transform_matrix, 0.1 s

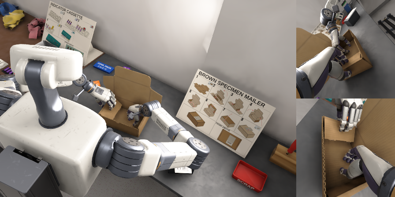R 503 -44 17, -11 8 -99, 56 83 1, 27, tips 16 25 124, 21 68 125, 4 66 124, -12 69 121, -28 72 110. L 495 102 67, 16 -18 -97, -8 98 -20, 29, tips 15 -22 124, 21 -65 125, 4 -65 125, -12 -62 122, -28 -64 109. Base. Camera -289 -400 1134, 64 23 -73, 39 -92 6
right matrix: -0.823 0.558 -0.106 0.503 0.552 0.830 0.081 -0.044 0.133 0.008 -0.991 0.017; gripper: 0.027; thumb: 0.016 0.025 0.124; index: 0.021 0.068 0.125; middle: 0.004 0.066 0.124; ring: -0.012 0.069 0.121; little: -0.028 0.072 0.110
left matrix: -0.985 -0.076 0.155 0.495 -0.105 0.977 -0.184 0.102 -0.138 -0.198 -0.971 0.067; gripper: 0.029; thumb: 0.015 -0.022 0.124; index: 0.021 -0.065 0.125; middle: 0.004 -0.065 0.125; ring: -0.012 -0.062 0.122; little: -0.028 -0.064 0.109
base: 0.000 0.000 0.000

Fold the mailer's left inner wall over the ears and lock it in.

right matrix: -0.822 0.557 -0.120 0.502 0.551 0.831 0.079 -0.047 0.144 -0.001 -0.990 0.003; gripper: 0.026; thumb: 0.015 0.027 0.124; middle: 0.004 0.068 0.125; ring: -0.012 0.070 0.121
left matrix: -0.985 -0.095 0.145 0.498 -0.102 0.994 -0.039 0.101 -0.141 -0.054 -0.989 0.060; gripper: 0.025; thumb: 0.015 -0.024 0.124; index: 0.022 -0.065 0.125; middle: 0.004 -0.063 0.125; ring: -0.012 -0.061 0.122; little: -0.027 -0.063 0.109
